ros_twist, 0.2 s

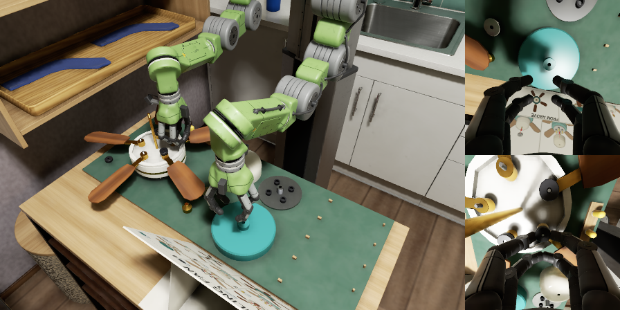R 500 18 107, -1 0 -100, -89 -46 1, 17, tips 17 -15 145, 18 17 145, -18 5 140, -18 -4 140. L 535 349 139, 0 0 -100, -50 87 0, 31, tips 19 23 146, 18 -24 147, -18 -23 146, -18 24 147. Base. Camera 812 759 786, -41 -59 -69, -81 59 -3

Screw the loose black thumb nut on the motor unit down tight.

right_twist: {linear: {x: 0.007, y: 0.006, z: 0.000}, angular: {x: 0.00, y: 0.03, z: -0.65}}
right_gripper: {position: 0.001}
right_thumb: {thumb_x: 0.000, thumb_y: 0.000, thumb_z: 0.000}
right_index: {index_x: 0.000, index_y: 0.000, index_z: 0.000}
right_middle: {middle_x: 0.000, middle_y: 0.000, middle_z: 0.000}
right_ring: {ring_x: 0.000, ring_y: 0.000, ring_z: 0.000}
left_twist: {linear: {x: 0.000, y: 0.000, z: 0.000}, angular: {x: 0.00, y: 0.00, z: 0.00}}
left_gripper: {position: 0.031}
left_thumb: {thumb_x: 0.000, thumb_y: 0.000, thumb_z: 0.000}
left_index: {index_x: 0.000, index_y: 0.000, index_z: 0.000}
left_middle: {middle_x: 0.000, middle_y: 0.000, middle_z: 0.000}
left_ring: {ring_x: 0.000, ring_y: 0.000, ring_z: 0.000}
cmd_vel: {linear: {x: 0.000, y: 0.000}, angular: {z: 0.00}}
